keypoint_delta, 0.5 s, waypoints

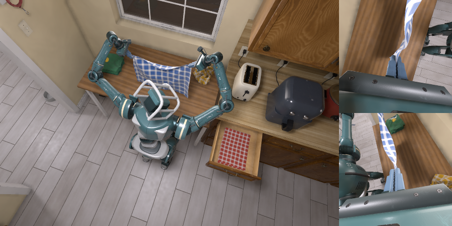R 161 984 814, -64 71 30, 43 1 90, 2. L -270 1071 965, 44 90 4, -24 16 -96, 2. Base. Camera 2278, 2 91 42, 100 -2 0

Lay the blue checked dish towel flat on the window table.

R500535498518514507511509500 L509451501469512504469514495 B500500500
